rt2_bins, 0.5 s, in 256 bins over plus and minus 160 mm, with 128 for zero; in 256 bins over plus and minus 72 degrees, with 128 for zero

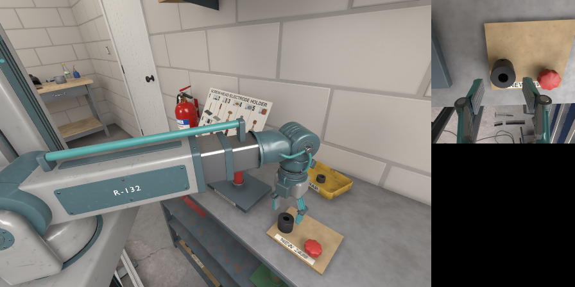R 581 98 880, 0 0 -100, 64 -77 0, 58. Base. Camera 404 -276 1336, -1 87 -50, 100 -4 -9

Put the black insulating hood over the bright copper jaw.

0 128 128 94 128 128 128 101 128 128 128
